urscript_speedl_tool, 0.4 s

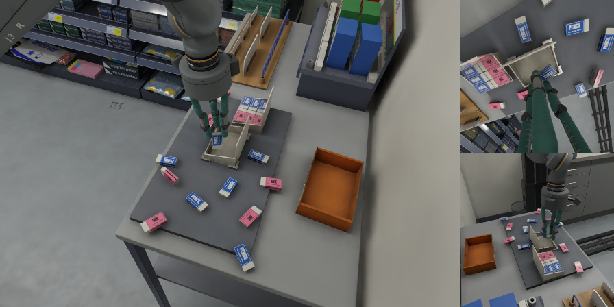R -13 568 530, 13 99 2, 2 2 -100, 29. Camera 1483, 3 78 62, 100 -4 0

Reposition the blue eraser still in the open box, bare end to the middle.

speedl(in_tool([-0.048, -0.009, -0.008, -0.16, -0.05, -1.91]), a=5)
rq_move(202)
